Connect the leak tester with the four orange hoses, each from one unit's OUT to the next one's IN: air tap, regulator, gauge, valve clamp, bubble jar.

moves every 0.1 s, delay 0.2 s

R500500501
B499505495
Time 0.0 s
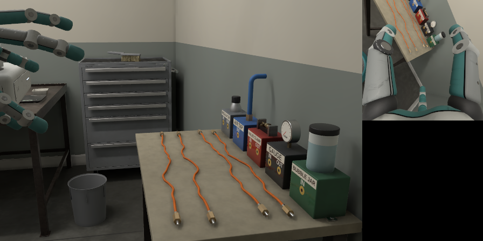C514 R450513374569549553556510418158t500410647i585472647m553573647r447573647l415472647e388409409

B497516483
B495529470
B494537463
B495536465
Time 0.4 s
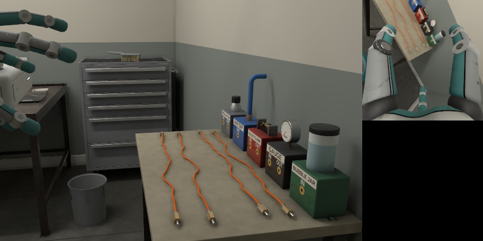C514 R447514375571549551553511416158t500410647i585472647m553573647r447573647l415472647e386409411

B496525475
B498510489
hold
hold
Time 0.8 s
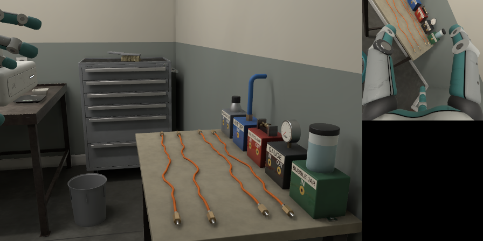C514 R434513382575549544545510411158t500410647i585472647m553573647r447573647l415472647e377409422

hold
hold
hold
R500499501
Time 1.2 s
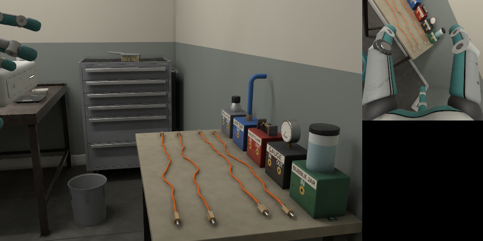C514 R435513380575549544546510412158t500410647i585472647m553573647r447573647l415472647e377409422

hold
hold
hold
R500502501
R500509501e500509499
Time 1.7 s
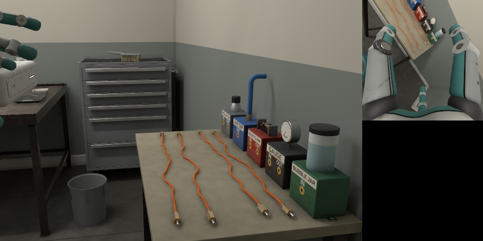C514 R435513380575549544546510412158t500410647i585472647m553573647r447573647l415472647e377409422

R500518501e500518499
R500523501e500523499
R500523500e500522498
R501521500e500521499
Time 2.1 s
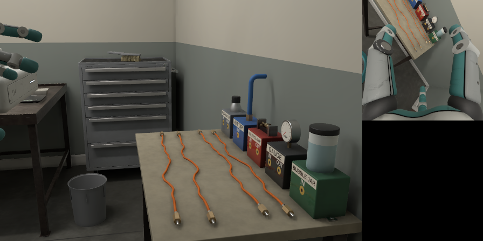C514 R435519380575549544546510412158t500410647i585472647m553573647r447573647l415472647e377413421

R501514500e500519504
R500505501
hold
R500500501
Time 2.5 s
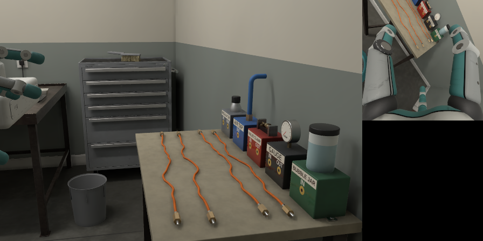C514 R435527380575549544546510412158t500410647i585472647m553573647r447573647l415472647e377422421

hold
hold
R509500504500499500500t500502500i498501500m499498500r501498500l502501500
R519501508501497500500t500505500i495502500m497496500r503496500l505502500
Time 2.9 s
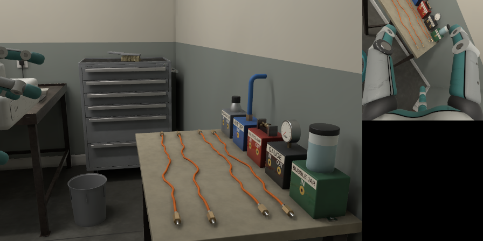C514 R435527380575549544546510412158t500410647i585472647m553573647r447573647l415472647e377423422

R530503513502497500500t500508500i492503500m495493500r505493500l508503500
R538503517502498500500t500510500i491503500m494492500r506492500l509503500
R543503521503500500500t500510500i490503500m494492500r506492500l510503500
R544504523505502500500t500507500i490503500m494492500r506492500l510503500
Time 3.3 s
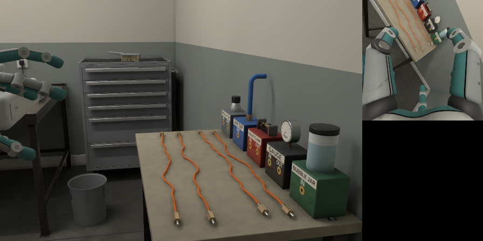C514 R444528384573548548549512413149t500417647i578475647m549567647r451567647l422475647e380423421

R544505524506504501500t500506500i490503500m494491500r506491500l510503500
R544505526506505501500t500505500i490503500m494491500r506491500l510503500
R542505529506506502500t500506500i490503500m494491500r506491500l510503500
R540505530507507503500t500507500i490503500m493491500r507491500l510503500
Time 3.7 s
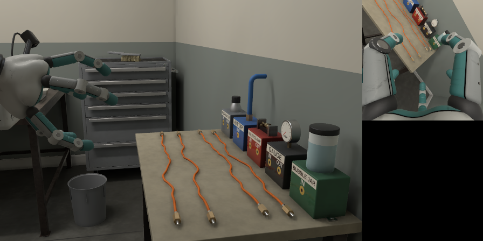C514 R463529395574546549546519413125t500427647i566478647m541556647r459556647l434478647e387423423

R537505532508508503500t500508500i489503500m493491500r507491500l511503500
R535506534508508503500t500508500i489504500m493491500r507491500l511504500
R532507536508508504500t500509500i489504500m493491500r507491500l511504500
R529507538508508505500t500509500i489504500m493491500r507491500l511504500
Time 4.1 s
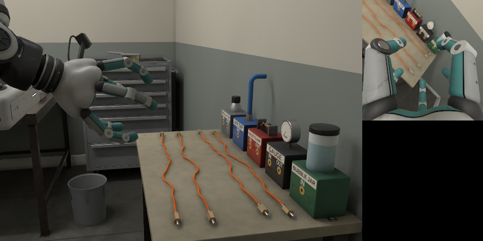C514 R480532408577544546536531412102t500436647i554482647m533546647r467546647l446482647e393423427

R526507539508507506500t500509500i489504500m493491500r507491500l511504500
R525508540508507506500t500509500i489504500m493490500r507490500l511504500
R522509542508506506500t500510500i489504500m493490500r507490500l511504500
R519510544508506507500t500510500i489503500m493490500r507490500l511503500
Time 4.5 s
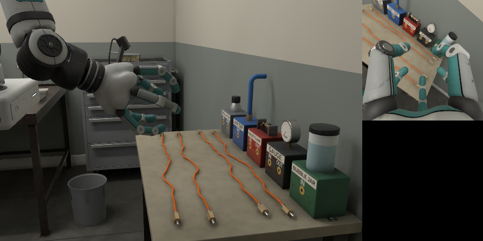C514 R492536425578546543523544413077t500447647i541487647m525535647r475535647l459487647e398423433

R516510545508506507500t500511499m496495499r504495499
R512511546507505508500t500511499i494502499m496495499r504495499l506502499
R508513546507504508500t500511500i495502500m497496500r503496500l505502500
R506513546506503508500t500511500m498497500r502497500
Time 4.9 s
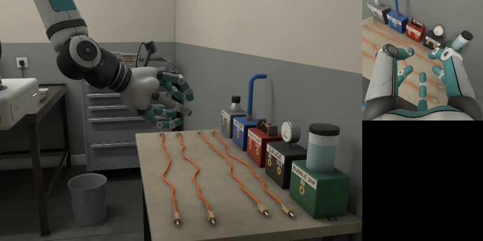C514 R500541445576549542510555417052t500460647i530490647m518525647r482525647l470490647e403423439

R504513547506501508500t500507497i487504495m493490495r507490495l513504495
R502513547505500507500t500501500i499500500m500499500r500499500l501500500
R500513542504500506500t500501501m501501501r499501501
R499511537503499505500t500507498i492502496m495493497r505493497l508502496
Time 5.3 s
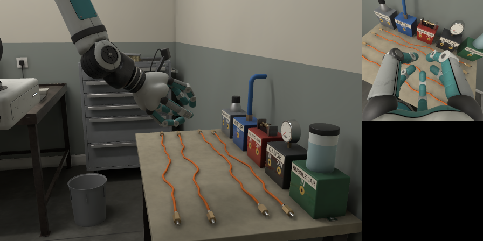C514 R502547465571555544499563422033t500472645i521493645m513519645r487519645l479493645e407424446

R498508528502498504500t500519491i476508486m485480486r515480486l524508486
R498505519501498503500t500500501i503499501m502503501r498503501l497499501
R498502509
R499500503t500490505
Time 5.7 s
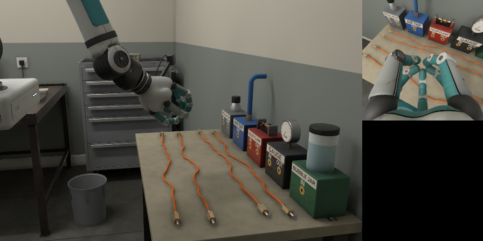C514 R502552480566559547496565424010t500483641i510496639m506509639r494509639l490496639e411425452

R499500501
hold
hold
Ri501500500l499500500
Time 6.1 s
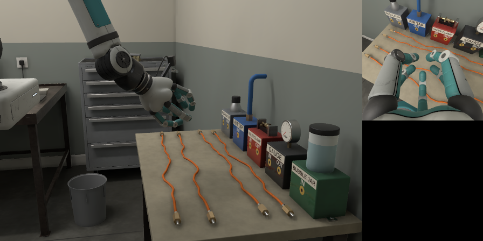C514 R502552482566559547496565424037t500473647i525492646m516522646r484522646l475492646e412426453

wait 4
R498498498
hold
hold
hold
R503495494498497497500
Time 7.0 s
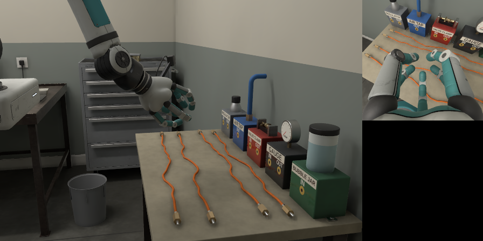C514 R501552482566559547496565424038t500473647i526492647m516522646r484522646l474492647e412426453

R508493487494494495500
R512496480489490493500
R514501476485485491500
R515504476482482491500
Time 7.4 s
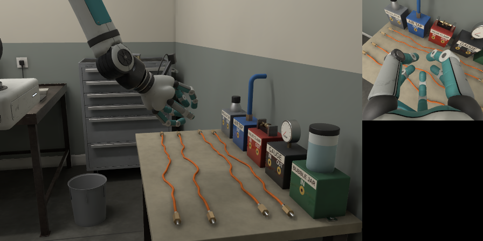C514 R504550478566558548504560420038t500473647i526492647m516522646r484522646l474492647e412426452

R514505478479481492500
R512505480478480492500
R510504482477480492500
R509504484477481493500
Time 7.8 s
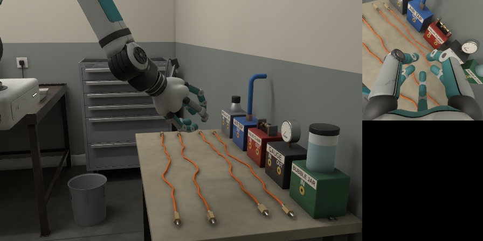C514 R510553469561563548534534412038t500473647i526492647m516522646r484522646l474492647e416428448

R509504485476481494500
R509503485476481494500
R508503486477481494500
R508503487477480494500
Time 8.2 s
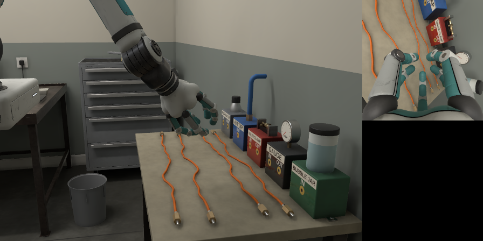C514 R515555462555573541561499421038t500473647i526492647m516522646r484522646l474492647e418430446

R508503487477480494500
R507503486477479494500
R507504486478478495500
R507503486479478495500
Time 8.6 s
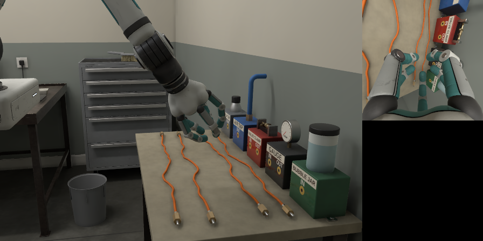C514 R519557456552580531580469448038t500473647i526492647m516522646r484522646l474492647e420431447

R508503486480477495500
R507504486482475496500
R508504484483474497500
R508503483485474498500
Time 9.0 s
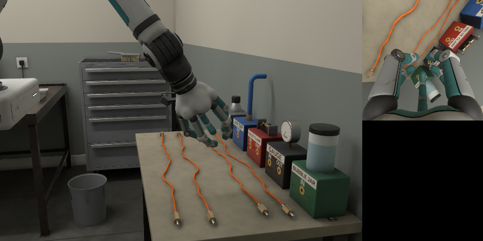C514 R523559450549584523587452491038t500473647i526492647m516522646r484522646l474492647e422432446

R508503484486473500500
R508503484488472501500
R509504484489471502500
R509504484490471503500
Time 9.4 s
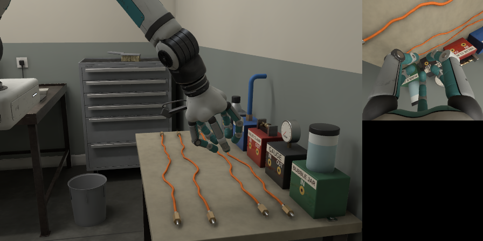C514 R527561443541588523580453537038t500473647i526492647m516522646r484522646l474492647e426436444

R509503484490471503500
R509503483490471504500
R510504484490471505500
R511505484490471506500
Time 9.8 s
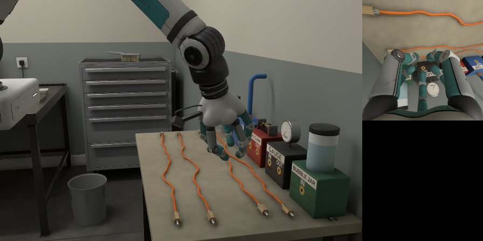C514 R531563436527593524557464574038t500473647i526492647m516522646r484522646l474492647e433442440

R511506484489472506500
R513507484488473506500
R514509485487473505500
R515511487487476504500
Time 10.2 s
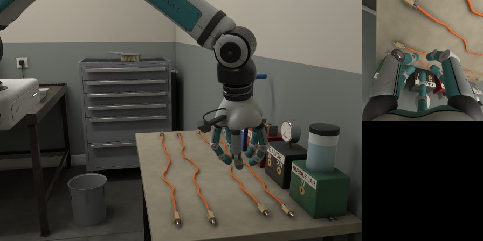C514 R535566429510598516521482596038t500473647i526492647m516522646r484522646l474492647e442452438

R514511490489480503500
R512510494492485502500
R509509497494490501500
R506506500496495500500
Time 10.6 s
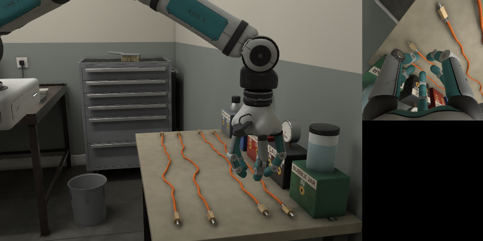C514 R542571423501600501488499599038t500473647i526492647m516522646r484522646l474492647e450464439

hold
R500499500
R499499500
hold
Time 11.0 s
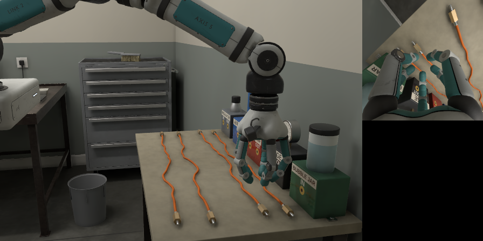C514 R544573423500600496482504598038t500473647i526492647m516522646r484522646l474492647e452469441

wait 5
R500500499500499500500
R501502498
R501504497
R501506496
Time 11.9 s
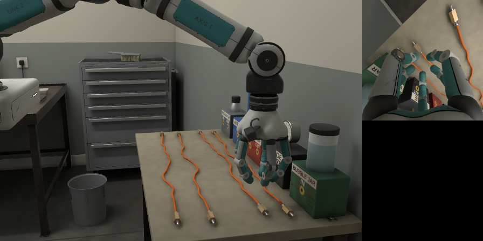C514 R545573423501600496481504598038t500473647i526492647m516522646r484522646l474492647e452469441

R501512493
R501519491
R500522493
R500521496
